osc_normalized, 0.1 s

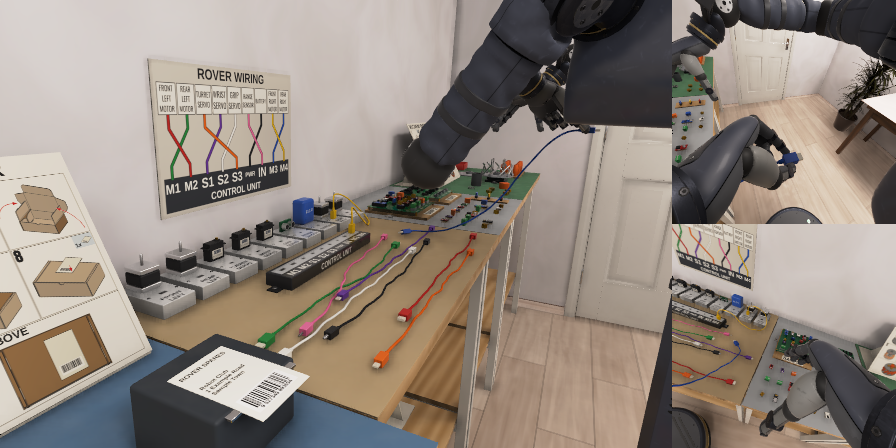R 466 -276 289, -13 31 -94, 92 39 0, 96, tips 15 -12 123, 21 106 124, 4 106 125, -13 107 122, -28 104 102. L 220 -155 299, -66 -25 -71, -36 93 0, 5, tips 15 -32 124, 16 -59 125, 7 -44 65, -10 -42 58, -21 -41 52. Base. Camera -299 825 335, 80 -54 -25, -55 -83 2

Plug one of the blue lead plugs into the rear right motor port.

[0.000, 0.000, 0.000, 0.000, 0.000, 0.000, -1.00, 0.000, 0.000, 0.000, 0.000, 0.000, 0.000, 0.000, 0.000, 0.000, 0.000, 0.000, 0.000, 0.000, 0.000, 0.000, 0.000, 0.000, 0.000, 0.000, 0.000, 0.000, 1.00, 0.000, 0.000, 0.000, 0.000, 0.000, 0.000, 0.000, 0.000, 0.000, 0.000, 0.000, 0.000, 0.000, 0.000, 0.000, 0.000, 0.000, 0.000]
